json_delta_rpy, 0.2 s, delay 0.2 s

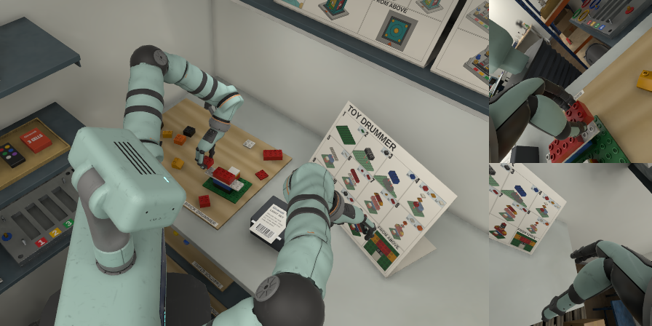R 461 86 326, 0 0 -100, 100 0 0, 81, tips 13 -10 103, 18 89 104, 3 90 105. L 181 536 105, -1 0 -100, 65 76 0, 26, tips 13 -19 104, 18 -58 105, 3 -58 105. Base. Camera 194 -455 1140, 7 68 -73, 100 -9 1

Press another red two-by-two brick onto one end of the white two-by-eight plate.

{"right": {"position": {"x": -0.1, "y": 0.5, "z": 0.0}}, "left": {"position": {"x": 0.0, "y": 0.6, "z": -1.6}, "rotation": {"roll": -0.1, "pitch": -0.1, "yaw": 0.1}, "grip": 0.14}}
